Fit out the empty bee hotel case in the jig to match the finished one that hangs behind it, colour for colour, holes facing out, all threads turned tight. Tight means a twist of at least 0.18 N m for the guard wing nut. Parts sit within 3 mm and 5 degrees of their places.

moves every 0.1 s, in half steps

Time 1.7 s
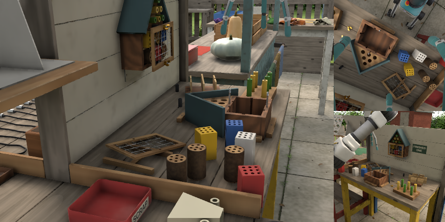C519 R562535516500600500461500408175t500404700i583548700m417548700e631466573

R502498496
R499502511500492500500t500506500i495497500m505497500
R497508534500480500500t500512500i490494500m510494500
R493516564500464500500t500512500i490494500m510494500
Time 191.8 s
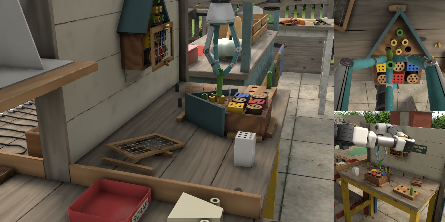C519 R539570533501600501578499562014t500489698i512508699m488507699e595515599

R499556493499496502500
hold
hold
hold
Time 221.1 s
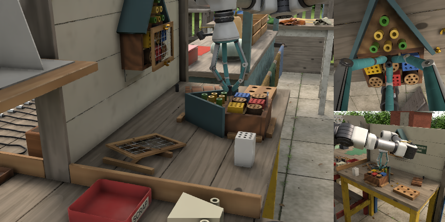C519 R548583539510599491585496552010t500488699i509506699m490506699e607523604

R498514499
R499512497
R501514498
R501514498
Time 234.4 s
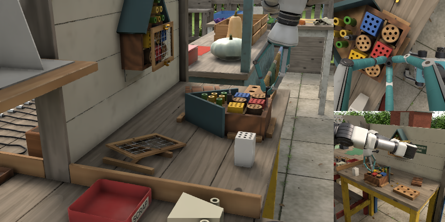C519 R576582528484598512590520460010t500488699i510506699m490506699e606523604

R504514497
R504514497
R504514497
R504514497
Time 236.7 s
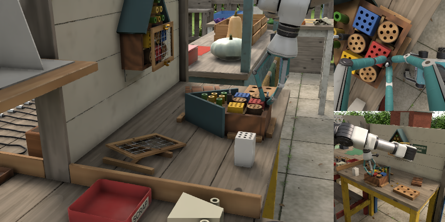C519 R576590528484598512590520460013t500487699i511506699m489505699e608526604

Rt500498500i502501500m499501500
Rt500498500i502501500m499502500
Rm499501500
hold
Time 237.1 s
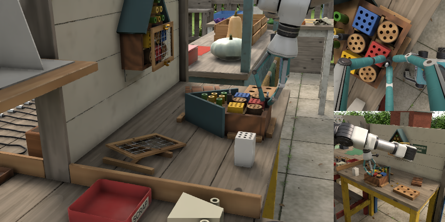C519 R576590528484598512590520460017t500484699i513507700m488507700e608526604

R501494498i501501500m498501500
R504474497i501501500
R503450495i501501500m498501500
R485426481497504501500
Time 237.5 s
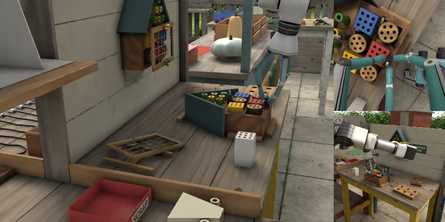C519 R576587528484598512590519460020t500484699i514508700m486508700e608525604

R459414466496508500500t500499501e449470477
R420426450492512498500e427460462
R386450437491516496500e417470450
R364474429487518494500e417476442
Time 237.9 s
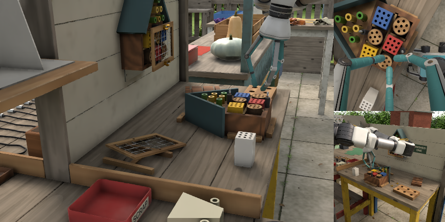C519 R566576522485598510587517455021t500483700i514509700m485508700e597521598

R355488424487520496500e422486437
R350494424487520496500e424490432
R350494424486520497500
R349496426486520497500
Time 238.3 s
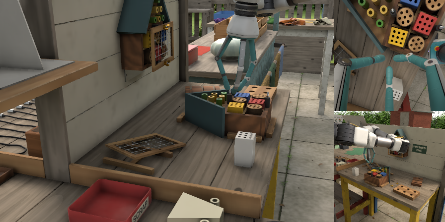C519 R543575510490599504583511445021t500483700i514509700m485508700e584520587

R349496426484520497500
R349498426484520497500
R350498424486520497500
R350502424486520497500
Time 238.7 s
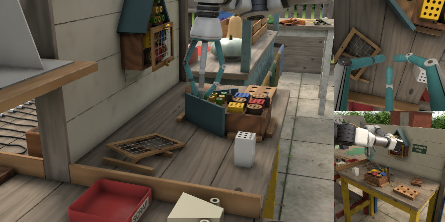C519 R519574498493600497576503435021t500483700i514509700m485508700e573521572

R355510424486520497500
R367538426487518498500
R383568429489516499500
R416598441493512501500
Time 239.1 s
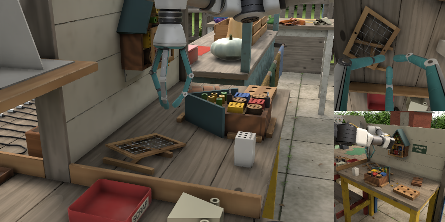C519 R497579486496599490569496428021t500483700i514509700m485508700e564521554

R447612454
R473602469
R488580479
R495550487
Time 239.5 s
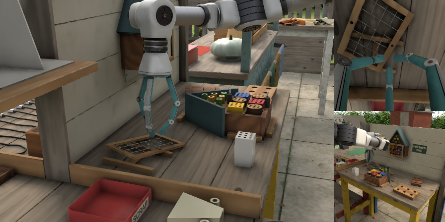C519 R490595480495599489567495426021t500483700i514509700m485508700e563526545

hold
hold
hold
hold
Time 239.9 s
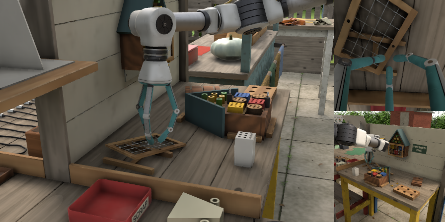C519 R490598479495599489567495426021t500483700i514509700m485508700e563528544

R503512499t500499500i502501500m499501500
R504526497t500493500i506503500m494503500
R502538496i506503500m494503500
R503538495
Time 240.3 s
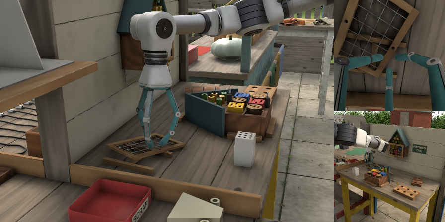C519 R490602479495599489567495426032t500477700i519511700m481511700e563529543

R500532496501500503500
R502524496
R501516498
hold
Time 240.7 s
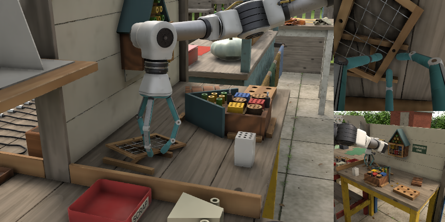C519 R489606479494599489567496426035t500476700i520512700m479512700e564531543

hold
hold
hold
Rt500506500i495497500m505498500
hold
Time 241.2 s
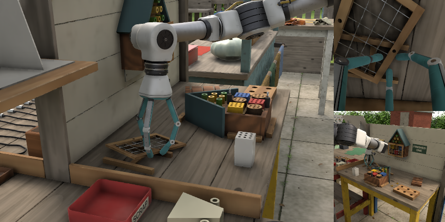C519 R489607479494599489567496426029t500480700i518510700m482511700e564531543

Rt500506500i495497500m505497500
Rt500506500i495497500m504497500
Rt500501500i495497500m504497500
Ri500500499m505497499
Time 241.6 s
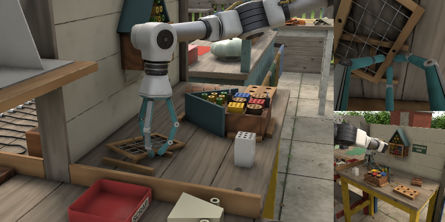C519 R489607479494599489567496426021t500482701i513508700m486508700e564531543

Rt500508498i495496498m505496498
Rt500517495i487491495m512492495
Rt500523492i478486491m519487491
Rt500522491i480484490m519485490
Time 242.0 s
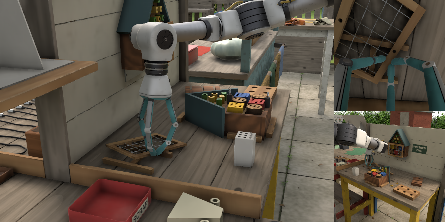C519 R489607479494599489567496426010t500485700i504508698m494508697e564531543

Rt500523491i488483492m512484492
Rt500521492i490483493m511483493
Ri491482493
Rm510482493
Ri492482494m509483494
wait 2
R504472497i493482494m508483494
